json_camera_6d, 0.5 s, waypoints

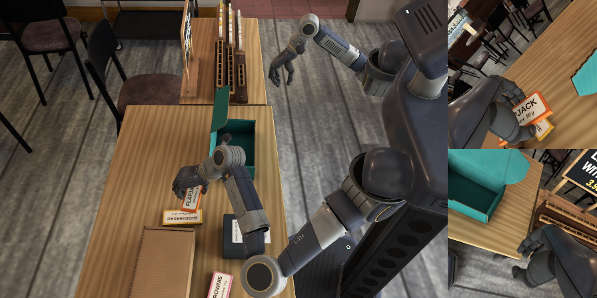R 232 -260 1362, 22 76 61, -95 3 31, 24, tips 15 27 124, 21 66 125, 4 66 126, -13 67 122, -28 69 109. L -97 126 1087, -1 65 76, 97 18 -14, 45, tips 16 -13 124, 21 -73 126, 4 -73 125, -13 -72 121, -28 -69 110. Base. Camera 1843, 0 -65 -76
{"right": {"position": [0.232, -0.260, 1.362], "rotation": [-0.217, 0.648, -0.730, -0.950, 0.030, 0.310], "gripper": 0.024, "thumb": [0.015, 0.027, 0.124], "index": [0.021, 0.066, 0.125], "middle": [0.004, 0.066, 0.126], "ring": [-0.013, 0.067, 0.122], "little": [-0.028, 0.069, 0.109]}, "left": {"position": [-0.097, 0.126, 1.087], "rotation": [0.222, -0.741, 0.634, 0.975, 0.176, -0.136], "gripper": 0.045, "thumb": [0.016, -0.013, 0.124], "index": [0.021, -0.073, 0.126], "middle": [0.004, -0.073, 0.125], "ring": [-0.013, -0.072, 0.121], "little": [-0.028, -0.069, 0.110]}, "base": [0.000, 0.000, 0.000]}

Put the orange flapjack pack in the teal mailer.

{"right": {"position": [0.232, -0.260, 1.361], "rotation": [-0.218, 0.648, -0.730, -0.950, 0.030, 0.310], "gripper": 0.024, "thumb": [0.015, 0.027, 0.124], "index": [0.021, 0.066, 0.125], "middle": [0.004, 0.066, 0.125], "ring": [-0.013, 0.067, 0.122], "little": [-0.027, 0.069, 0.109]}, "left": {"position": [0.018, 0.115, 1.097], "rotation": [0.251, -0.739, 0.625, 0.968, 0.191, -0.163], "gripper": 0.030, "thumb": [0.016, -0.026, 0.123], "index": [0.021, -0.067, 0.124], "middle": [0.004, -0.069, 0.124], "ring": [-0.012, -0.071, 0.122], "little": [-0.027, -0.070, 0.110]}, "base": [0.000, 0.000, 0.000]}
